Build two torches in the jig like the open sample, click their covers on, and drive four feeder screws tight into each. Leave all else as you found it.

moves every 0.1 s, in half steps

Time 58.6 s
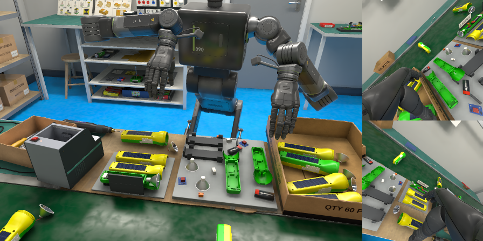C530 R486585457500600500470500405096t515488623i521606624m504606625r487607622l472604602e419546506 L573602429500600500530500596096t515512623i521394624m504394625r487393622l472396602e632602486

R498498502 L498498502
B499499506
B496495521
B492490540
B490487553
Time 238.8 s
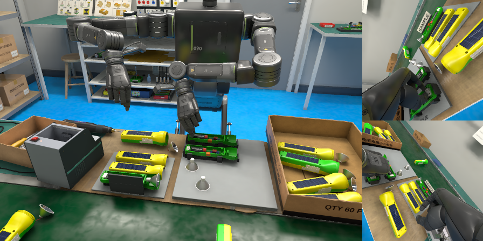C530 R453599453501600500535500406005t515533625i516561626m507544574r490540566l479539560e393552537 L510626455538593496511500599000t515462623i516443624m507455565r490457557l478459552e572571469

L505500502502498508500
hold
hold
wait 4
Lt501500500i500503499r500500501
L501498502t500504501i500499500m500502503r500502503l501501502
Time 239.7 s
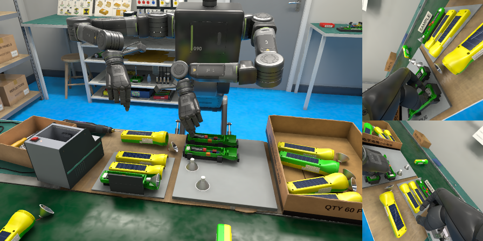C530 R452599453501600500535500406005t515533625i516561626m507544574r490540566l479539560e393552537 L511626455535593497510500599000t515462623i516443624m507455565r490457558l478459552e574571469

L501494502t500508502i499494501m499501504r500501503l501501505
L502488504t500509502i499492501m499501508r500502506l501502504
L503484501t500508501i499493501l500500502
L503482501t500504500m500500505r500501505l500500502
L503486501t500501500i500499500r500500502l500500502
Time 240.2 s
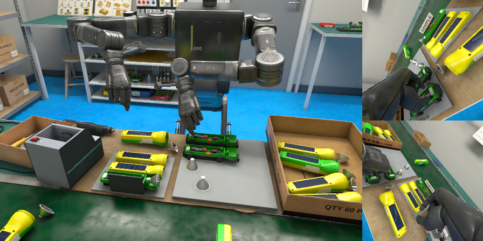C530 R452599453501600500535500406005t515533625i516561626m507544574r490540566l479539560e393552537 L510623455535593497510500599011t515472624i515434626m506457574r490460565l479461558e574570469

Lr500500501
Ll500500501
Ll500500501
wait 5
L499498503501502506500
L499496503501502513500
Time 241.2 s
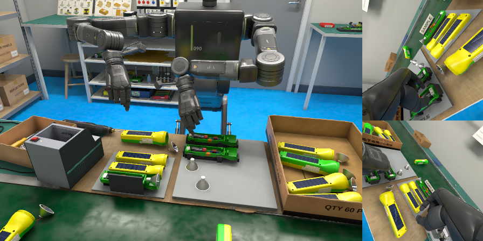C530 R452599453501600500535500406005t515533625i516561626m507544574r490540566l479539560e393552537 L510623455533594497511500599011t515472625i515435626m506457574r490460566l478461559e575570468

L499494503502504519500
L497492504502504523500
L496494502501504522500
L498496501501502515500
hold
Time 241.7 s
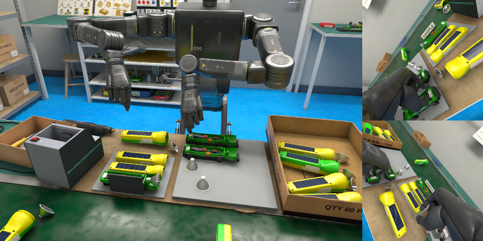C530 R453599453501600500535500406005t515533625i516561626m507544574r490540566l479539560e393552537 L509622455518598497514500599011t515472625i515435626m506457574r490460566l478461559e582572468

hold
hold
Lt500501500i500498500
Lt500510502i499488502
Lt500524502i499474502
Lt500534499i500467498
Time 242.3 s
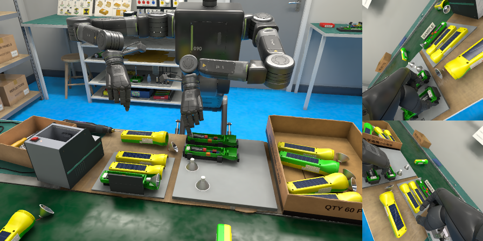C530 R452599453501600500535500406005t515533625i516561626m507544574r490540566l479539560e393552537 L509622455518598497514500599037t515488627i514414628m506457575r490460566l478461559e582572468

Lt500530497i501474496
hold
hold
hold
hold
Lt500491501i500506501
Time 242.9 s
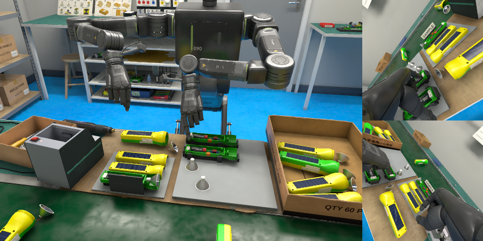C530 R452599453501600500535500406005t515533625i516561626m507544574r490540566l479539560e393552537 L509622455518598497514500599071t515512623i515395624m506457575r490460566l478461559e582572468

Lt500485501i500511501
Lt500486499i500512501
Lt500489494i500512494
Lt500489486i499513486
Lt501489484i501512483
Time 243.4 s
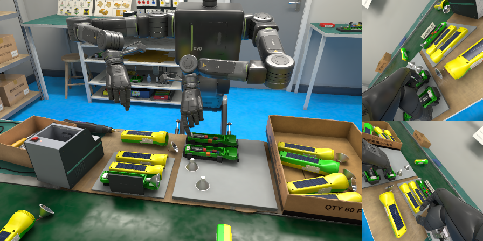C530 R452599453501600500535500406005t515533625i516561626m507544574r490540566l479539560e393552537 L509622455518598497514500599039t515491618i515416619m506457575r490460566l478461559e582572468

Lt501491489i501510489
Lt501489495i501510496
Lt499499500i499500501m500500499
Lt500499499i500502499
Lt500498499i500503499
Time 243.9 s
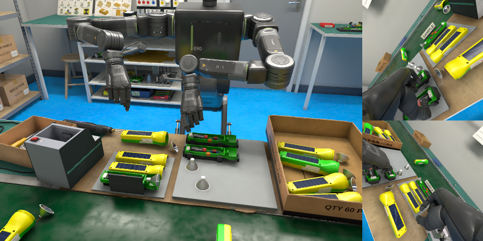C530 R452599453501600500535500406005t515533625i516561626m507544574r490540566l479539560e393552537 L509622455518598497514500599025t516481607i516426609m506457574r490460566l478461559e582572468

Lt501496499i501505499
Lm500500501
Lt500499500
Lt500497499i500503499m500500498r500500499l500500499
Lt500501500i500501500m500499500r500500501l501500500
Lt500499499i500502499m500500499r500500499l501500499
Lt500500501i500498500m500500501r500500501l500500501
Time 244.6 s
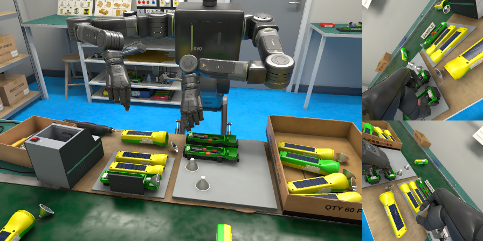C530 R452599453501600500535500406005t515533625i516561626m507544574r490540566l479539560e393552537 L509622455518598497514500599017t517476606i517432607m506456573r490460565l479461559e582572468

Lt500499500
hold
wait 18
L505506502503500505500
L508516503502502510500t500497500i500502500m500500499r500500499l501500499
L510524502t501498500m500500501l501500500
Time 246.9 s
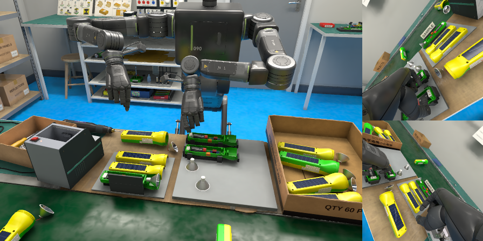C530 R452599453501600500535500406005t515533625i516561626m507544574r490540566l479539560e393552537 L509624455515599498514499599016t517475606i517431607m506456574r490460566l479461560e584574469

L505524502t500499500i500501500m500500501e505508502
L501520502t500497499i500503499m500500498r500499498l500500498
L501514502t500501500i500500501m500500499r499500500l499500500
L501510502t500499500i500502500m500500499r499500500l500500499
L503504501t500501501i500500501m500500502r500500501l500500501
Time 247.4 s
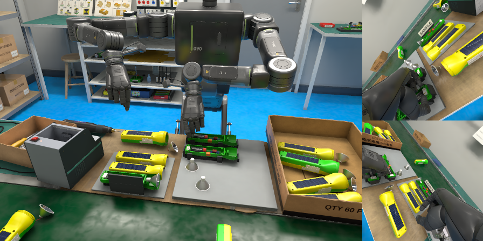C530 R452599453501600500535500406005t515533625i516561626m507544574r490540566l479539560e393552537 L509629456514599498514500599013t517473606i517433608m506457573r490460565l478461559e585576469

Lt500499500i500502500m500500501
Lt501500500i500500501m500500501r500500501
L501498502i500499500
Lt500501500i500499500
hold
L503500501
L502502499500498500500
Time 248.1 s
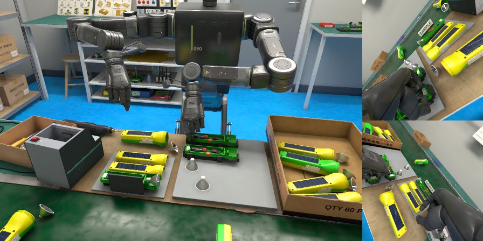C530 R452599453501600500535500406005t515533625i516561626m507544574r490540566l479539560e393552537 L509629455514599498515500599013t517473606i517433608m506457574r490460566l478461559e585576469

L502504499
L501504502
hold
L501502502
hold
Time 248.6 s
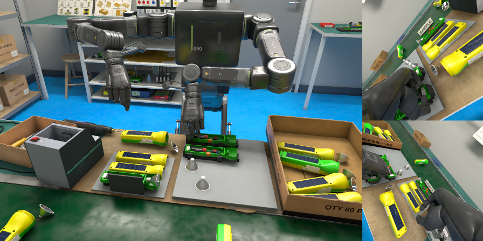C530 R452599453501600500535500406005t515533625i516561626m507544574r490540566l479539560e393552537 L509631455514599498514500599013t517473606i517433608m506457574r490460566l478461559e585577470

L501502502
hold
L501498502i500501500
hold
hold
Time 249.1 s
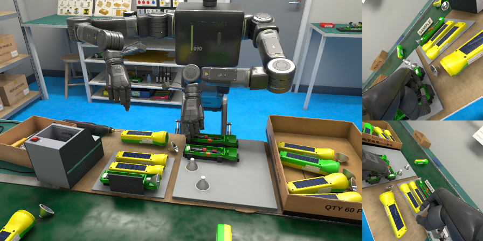C530 R452599453501600500535500406005t515533625i516561626m507544574r490540566l479539560e393552537 L509631455514599498514500599013t517473606i517433608m506457574r490460566l478461559e585577470

L503498501
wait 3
L504498503501500506500t500495500i500505500
L505498502501500511500
Li500505500
Lt500498500i500505500
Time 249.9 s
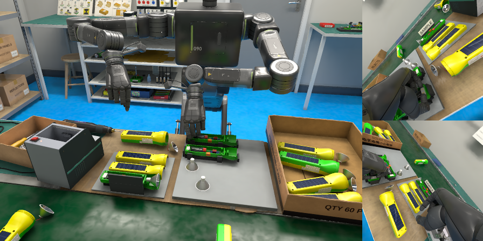C530 R453599453501600500535500406005t515533625i516561626m507544574r490540566l479539560e393552537 L509631455509600499514500599007t517469606i518438608m506457574r490460566l478461559e587578470

Lt500502500i500501500
Lt500500499i500503498m500500499r500500499l501500499
Lt501498498i501503497m500500497r500500497l501500497
Li501503498
Lt500496499i501505499m500500497r500500497l500500497
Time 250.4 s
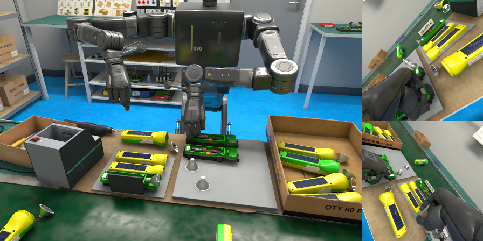C530 R452599453501600500535500406005t515533625i516561626m507544574r490540566l479539560e393552537 L509631455509600499514500599006t518469606i518439607m506457572r490460564l479461557e587578470

Li501506498m500500497r500500497l500500498
Lt500495498i501507497m500500497l501499498
L503498501t500494497i501508496m500500497r500500497l501499498
L504496503
L505496502499500507500m500500497r500499497l500500498
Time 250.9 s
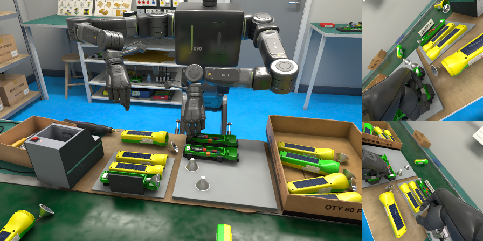C530 R452599453501600500535500406005t515533625i516561626m507544574r490540566l479539560e393552537 L509631455509600499514500599006t518469607i518439608m506457567r490460560l479460554e587578470

L504496500501500522500
L506496499504500531500m500500497r500499498l500499498
L507496501505500535500
L505498502505500533500
L505500502505500531500m500499499r500499499l500499499
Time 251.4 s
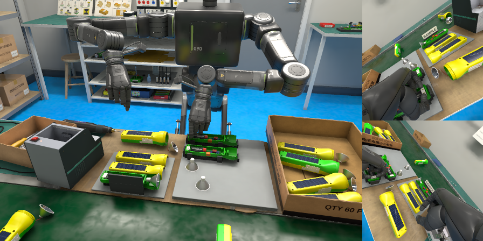C530 R453599453501600500535500406005t515533625i516561626m507544574r490540566l479539560e393552537 L509630455485599502514500599006t518469607i518439608m506456564r490459557l479459552e600582473

L503498501502500523500
L503498501501500513500
Li501508497r499498499
hold
hold
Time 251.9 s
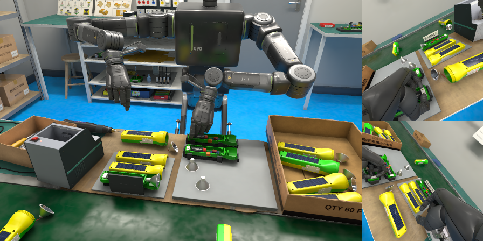C530 R452599453501600500535500406005t515533625i516561626m507544574r490540566l479539560e393552537 L509630455475597503514500599007t518469607i518439609m506456563r490457556l478458551e605584475

hold
hold
L503500501e501494497
hold
hold
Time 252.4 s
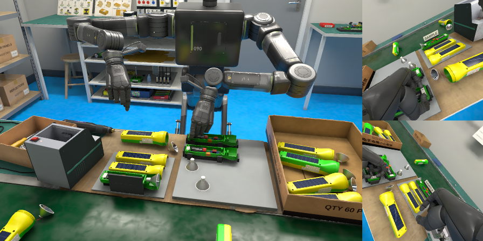C530 R452599453501600500535500406005t515533625i516561626m507544574r490540566l479539560e393552537 L509630455475597503514500599006t518469607i518439609m506456563r490457556l478458551e605583475

hold
hold
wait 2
L503498501500502504500
L503498501500504509500
L503498501501504513500
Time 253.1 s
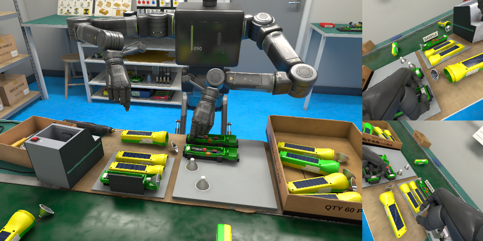C530 R452599453501600500535500406005t515533625i516561626m507544574r490540566l479539560e393552537 L509630455471596504515500599006t518469607i518439609m506456563r490457556l478458551e606584476

L500498500503504512500
L500498500502504508500
L500500500500502504500
L501502502
hold
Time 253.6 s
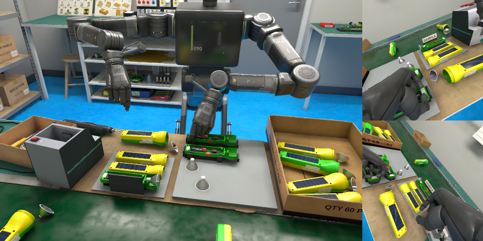C530 R452599453501600500535500406005t515533625i516561626m507544574r490540566l479539560e393552537 L509631455467594506517500599006t518469607i518439609m506456563r490457556l478458551e609585477

hold
L503500501
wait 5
Lt500497499i501504498
Lt500500499i500501500
Lt500501500i500499500
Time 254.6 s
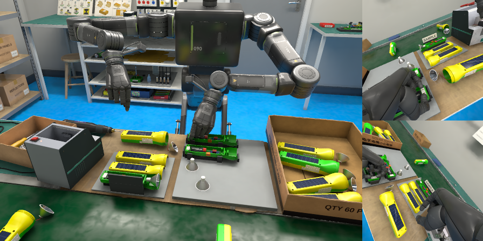C530 R452599453501600500535500406005t515533625i516561626m507544574r490540566l479539560e393552537 L509631455467594505517500599007t518469607i518439609m506456563r490457556l478458551e609585477

Lt500502500i500498500
Lt500503500i500497500
Lt500504500i499496500
Lt500506500i499493500m500501504r500502504l500501503
Lt499505500i499493499m500500506
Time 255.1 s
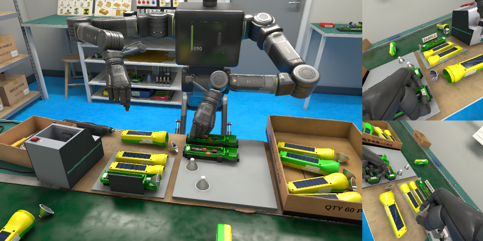C530 R453599453501600500535500406005t515533625i516561626m507544574r490540566l479539560e393552537 L509631455467594506517500599015t518475606i517433608m506456565r490458558l478459552e609585477

Lt499503500m500500506r500502507l501502506
Lt499500500m500500506r500500504l500501503
Li500501500m500501506r500501506l501501505
Lt500497499i501504499m500500503r500500503l501501502
L501494502t500495498i501506498m500500497r500500499l501500499
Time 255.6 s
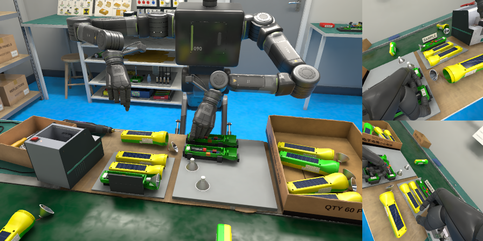C530 R452599453501600500535500406005t515533625i516561626m507544574r490540566l479539560e393552537 L509631455467594506517500599015t517474606i517433607m506456573r490460565l479461558e609585477

L501490502t501494498i501506498m500500497
L501482502t500495499m500500497r500500497l501500497
L503476501t500502502i499497502m500500504r500500502l500500502
L501466502498498486500m500500502r500501503l500500502
L496460502493494461500m500500502r500500502l500500502e430450460
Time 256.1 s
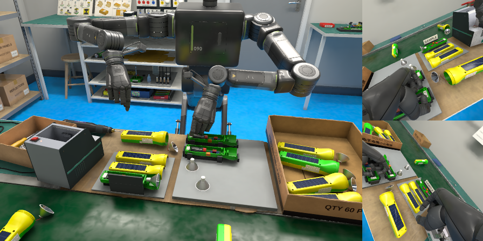C530 R453599453500600500535500406005t515533625i516561626m507544574r490540566l479539560e393552537 L509626455473596504516500599012t517473606i517433607m506457573r490460565l479461558e608583476

L495462503492494455500m500500501r500500502l500500502
L499472503495496471500t500501500
L504486503r500500501
Lm500500501
hold
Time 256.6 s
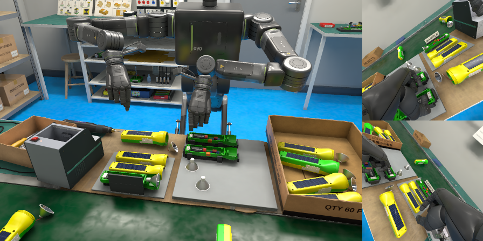C530 R453599453500600500535500406005t515533625i516561626m507544574r490540566l479539560e393552537 L510622455490599501513500599014t517474606i517433608m506457574r490460566l478461560e597575470

hold
hold
hold
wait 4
Lt500501501i500499502
Lt500506509i498491511
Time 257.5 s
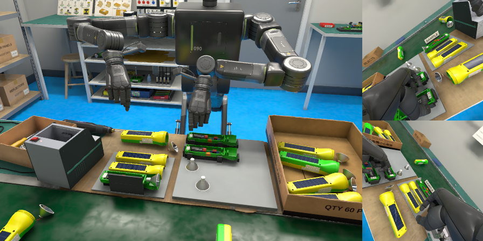C530 R452599453501600500535500406005t515533625i516561626m507544574r490540566l479539560e393552537 L509622455490599501513500599014t517474607i517432608m506457574r490460566l478461560e597575470

Lt501518516i497477517
Lt498529515i498470513
Lt498528508i501477505
Lt499519501i501489500
Lt499509499i500494499
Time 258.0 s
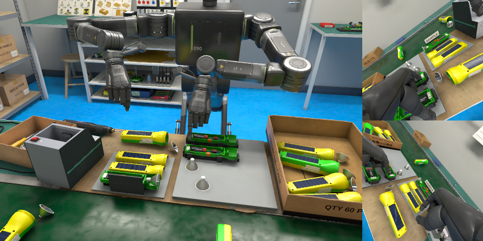C530 R452599453501600500535500406005t515533625i516561626m507544574r490540566l479539560e393552537 L509622455490599501513500599065t516508624i515398625m506457574r490460566l478461560e597575470

Lt499505499i500496499
hold
Lt500494501i500504501
L501494497t500488501i500510501
L503492492499500503500t500484501i500514501
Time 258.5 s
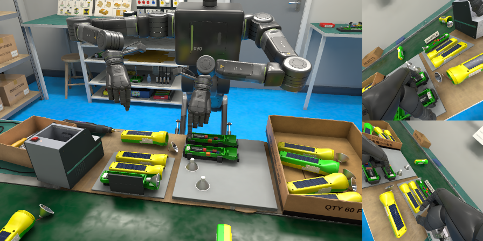C530 R452599453501600500535500406005t515533625i516561626m507544574r490540566l479539560e393552537 L509621455490599501513500599062t515505624i515400625m506457574r490460566l478461560e597575470

L504494480501496506500t500488500i500513500
L504498471502494510500t500488500i500513500
L504500467501492513500t500486500i500513500
L505500464501492515500t500487500i500513500
L505500464501490517500t500489500i500512500
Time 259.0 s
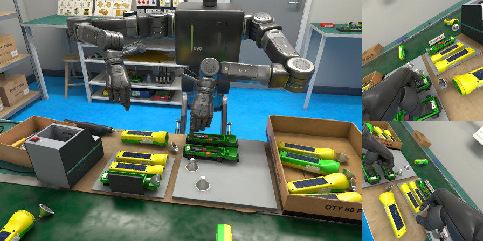C530 R452599453501600500535500406005t515533625i516561626m507544574r490540566l479539560e393552537 L510621448481598501508500600029t515484624i515422625m506457574r490460566l478461560e601577472

L506500466501488517500t500491500i500512500
L506498466500488518500t500492500i500504500
L506498466498488519500t500498500i500505500e517508508
L504500467499488521500t500497500e517508508
L504500467500488520500t500498499
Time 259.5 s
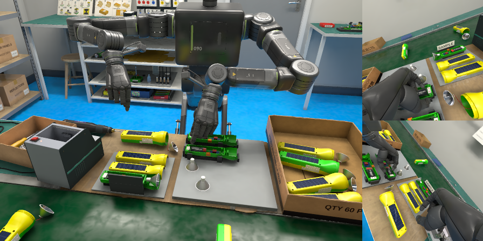C530 R452599453501600500535500406005t515533625i516561626m507544574r490540566l479539560e393552537 L510621438466594499498500600015t515475625i515433625m506457574r490460566l478461560e605579474

L506500466499488521500t501492498i501507498m500500498r500500498l501500498
L504500467498488519500t500499500i500501500m500499500r500500499l501500500
L507502468498488519500t500497499i500504499m500500499l501500500
L504500467498488519500t500494499i501506499m500500497r500500497l500500498
L506500466498488519500t500501500i500499500m500500501r500500501l500500501
